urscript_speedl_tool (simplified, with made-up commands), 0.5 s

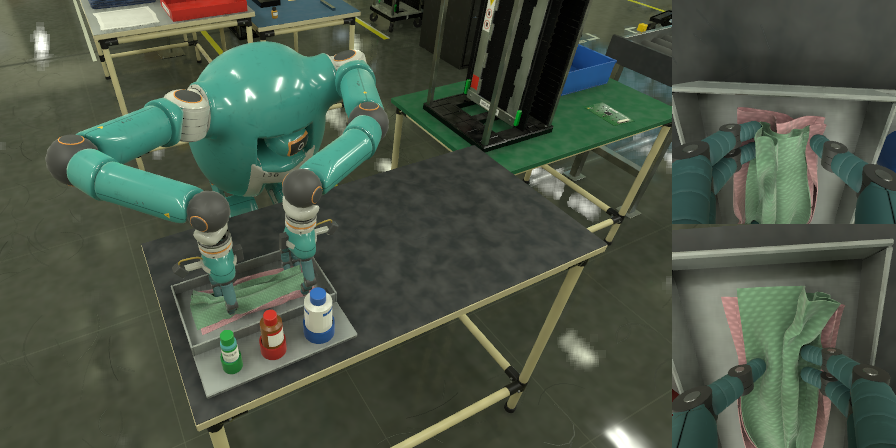R -215 768 650, -1 100 2, -44 -2 90, 33, tips 0 -26 144, 12 24 146, -12 24 146. L -73 768 709, -7 100 -2, 44 1 -90, 47, tips 0 34 145, 12 -30 146, -12 -31 146. Base. Camera 798, 1 66 76, 100 -1 0

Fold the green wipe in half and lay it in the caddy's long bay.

right: speedl(in_tool([0.001, 0.002, -0.001, 0.00, 0.00, 0.00]), a=5)
right: rq_move(156)
right: set_thumb([0.000, -0.006, 0.002])
right: set_index([0.000, 0.005, -0.001])
right: set_middle([0.000, 0.009, 0.000])
left: speedl(in_tool([-0.001, -0.003, 0.000, -0.01, 0.00, 0.02]), a=5)
left: rq_move(136)
left: set_thumb([0.000, 0.005, 0.002])
left: set_index([0.000, -0.009, 0.002])
left: set_middle([0.000, 0.000, 0.000])
set_base([0.000, 0.000, 0.000])
